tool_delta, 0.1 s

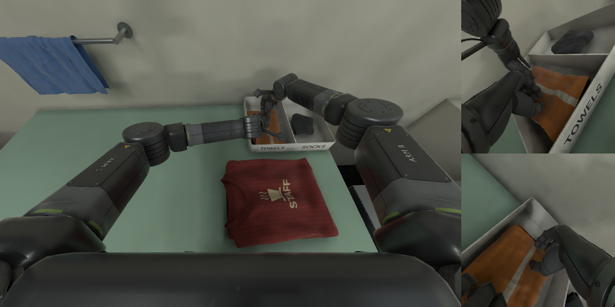R 177 544 603, 3 99 -10, -18 10 98, 31, tips 14 24 124, 21 69 125, 4 69 125, -13 71 122, -28 73 109. L 145 537 471, 11 97 21, -45 24 -86, 8, tips 15 -36 124, 21 -58 125, 4 -58 125, -12 -58 121, -27 -58 109. Base. Head 0 54. Camera 574, 0 84 55, 100 0 0

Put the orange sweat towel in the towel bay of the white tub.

R500503502500500500501t500500500i500501500m500501501r500501500l500500500 L500496487500500500506t500504501i500498500m500497500r500496500l500495500 B500500500 E500500
